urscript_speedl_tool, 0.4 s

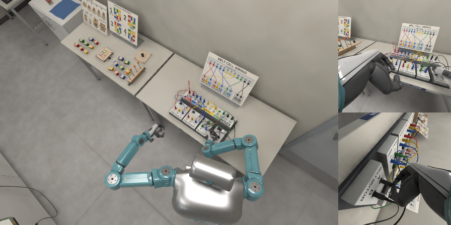R 172 1489 454, 73 53 44, -51 -1 86, 0, tips 17 37 106, 19 53 108, 6 43 63. L -203 1326 425, 71 71 -5, -7 0 -100, 9, tips 18 -30 106, 18 -64 108, 6 -43 74. Base. Camera 2387, -12 91 39, 99 13 0

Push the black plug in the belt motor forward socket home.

speedl(in_tool([0.004, -0.003, 0.003, -0.02, 0.01, 0.00]), a=5) # right
rq_move(255) # right
set_thumb([0.000, 0.000, 0.000]) # right
set_index([0.000, 0.000, 0.000]) # right
set_middle([0.000, 0.005, -0.001]) # right
speedl(in_tool([0.000, 0.000, 0.000, 0.00, 0.00, 0.00]), a=5) # left
rq_move(232) # left
set_thumb([0.000, 0.000, 0.000]) # left
set_index([0.000, 0.000, 0.000]) # left
set_middle([0.000, 0.000, 0.000]) # left
set_base([0.000, 0.000, 0.000])
